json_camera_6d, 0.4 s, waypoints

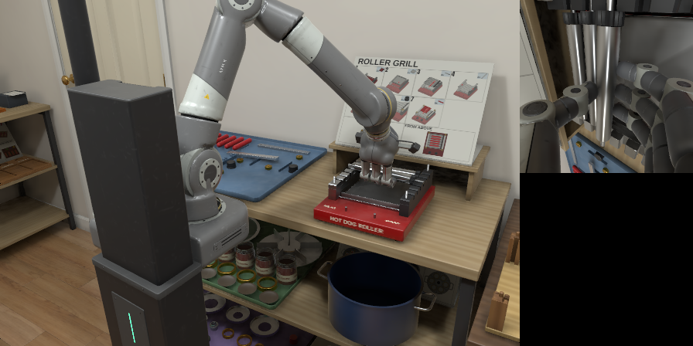R 356 -6 1295, 30 55 78, -46 80 -39, 18, tips 0 -22 175, 30 20 178, 0 20 178, -30 20 178. Base. Camera 620, -5 -92 -39
{"arm": {"position": [0.356, -0.006, 1.295], "rotation": [0.836, 0.239, -0.494, -0.458, 0.799, -0.388], "gripper": 0.018, "thumb": [0.000, -0.022, 0.175], "index": [0.030, 0.020, 0.178], "middle": [0.000, 0.020, 0.178], "ring": [-0.030, 0.020, 0.178]}, "base": [0.000, 0.000, 0.000]}

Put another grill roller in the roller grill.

{"arm": {"position": [0.354, 0.003, 1.301], "rotation": [0.835, 0.190, -0.516, -0.433, 0.807, -0.402], "gripper": 0.003, "thumb": [0.000, 0.002, 0.165], "index": [0.030, 0.007, 0.173], "middle": [0.000, 0.006, 0.173], "ring": [-0.030, 0.006, 0.173]}, "base": [0.000, 0.000, 0.001]}
